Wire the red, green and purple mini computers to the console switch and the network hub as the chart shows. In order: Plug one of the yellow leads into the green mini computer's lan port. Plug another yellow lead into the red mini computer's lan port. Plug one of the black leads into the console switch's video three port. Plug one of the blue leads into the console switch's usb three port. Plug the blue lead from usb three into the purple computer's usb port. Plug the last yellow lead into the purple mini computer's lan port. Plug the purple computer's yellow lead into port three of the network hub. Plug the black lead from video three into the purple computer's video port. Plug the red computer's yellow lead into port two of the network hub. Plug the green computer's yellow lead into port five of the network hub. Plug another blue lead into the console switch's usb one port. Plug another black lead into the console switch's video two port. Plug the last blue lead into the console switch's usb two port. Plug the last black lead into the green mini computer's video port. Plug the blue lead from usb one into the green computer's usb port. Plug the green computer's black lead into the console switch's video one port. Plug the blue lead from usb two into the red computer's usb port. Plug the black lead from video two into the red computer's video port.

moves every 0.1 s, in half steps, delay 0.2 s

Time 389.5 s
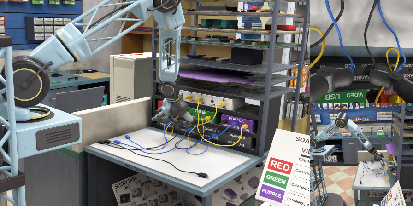C513 R528621666524579556416487553022t500476658i530624658m500521660r470625657e501479551

R448476429499502502500
R454482425496512500500
R458486424492522499500
R471492431489530500500
R481496437489534500500
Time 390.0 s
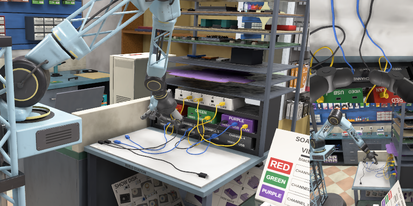C513 R515615647528580553421489560022t500476658i530624658m500521660r470625657e498471537

R492500441489534500500e458462527
R500502444489536500500e461468528
R507504447489536500500
R512506447491536501500
R518506447493536502500
